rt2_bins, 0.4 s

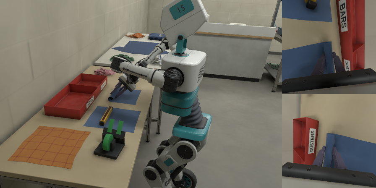R 558 -138 32, 65 18 -74, -71 -20 -67, 31. L 521 -3 32, 65 18 -74, 71 20 68, 31. Base. Camera -272 1360 770, 36 -84 -42, -91 -41 5

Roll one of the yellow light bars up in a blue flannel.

0 122 127 126 142 80 126 164 122 126 126 143 81 127 164 128 128 128
